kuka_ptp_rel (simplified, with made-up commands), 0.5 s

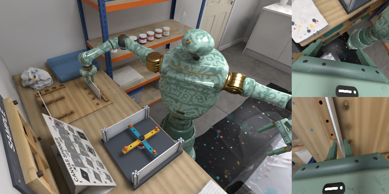R joints 89 119 -94 88 122 -92 -65, 179 -701 94, -2 -1 -100, 88 -48 -1, 22. L joints -25 80 61 110 163 -122 -9, 360 411 274, 15 -54 -83, -96 -27 1, 110. Torso joints 287. Base. Camera 986 64 934, -68 -26 -68, -40 92 4

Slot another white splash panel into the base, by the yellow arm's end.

R: PTP_REL {A1 -0.54, A2 0.24, A3 1.18, A4 0.19, A5 0.61, A6 -0.97, A7 0.36}
R: GRIP(0.0)
L: PTP_REL {A1 0.00, A2 -0.03, A3 0.01, A4 -0.03, A5 0.03, A6 -0.05, A7 -0.01}
